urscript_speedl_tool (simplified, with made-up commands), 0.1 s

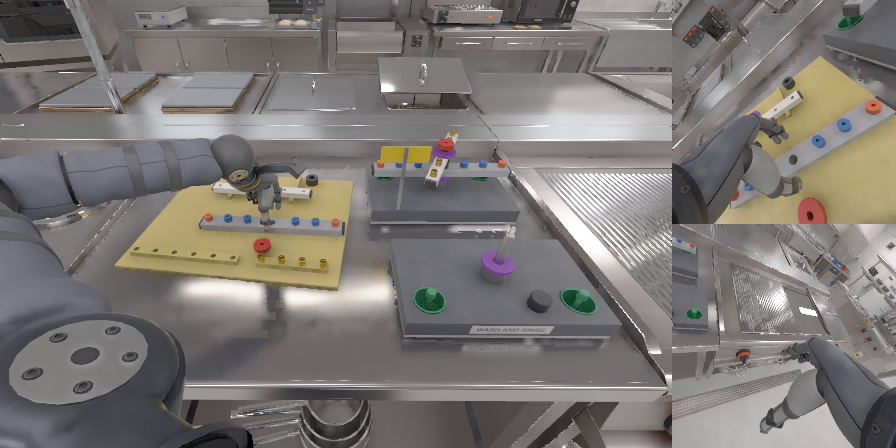R 516 146 3, 0 100 0, 66 0 75, 96, tips 15 -12 123, 21 106 124, 4 106 125, -13 107 122, -28 104 102. L -146 448 579, 0 100 0, -7 0 -100, 61, tips 15 -8 124, 24 -85 126, 6 -85 126, -10 -40 66, -21 -39 59. Base. Head 41 39. Camera 497, 0 64 77, 100 0 0

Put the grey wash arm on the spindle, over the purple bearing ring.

right: speedl(in_tool([0.000, 0.000, 0.000, 0.00, 0.00, 0.00]), a=5)
right: rq_move(0)
right: set_thumb([0.000, 0.000, 0.000])
right: set_index([0.000, 0.000, 0.000])
right: set_middle([0.000, 0.000, 0.000])
right: set_ring([0.000, 0.000, 0.000])
right: set_little([0.000, 0.000, 0.000])
left: speedl(in_tool([-0.002, 0.005, 0.076, 0.00, 0.00, 0.00]), a=5)
left: rq_move(115)
left: set_thumb([0.000, -0.025, 0.000])
left: set_index([0.000, 0.021, 0.000])
left: set_middle([0.000, 0.026, 0.000])
left: set_ring([0.000, 0.000, 0.000])
left: set_little([0.000, 0.000, 0.000])
set_base([0.000, 0.000, 0.00])
set_head([0.00, 0.00])
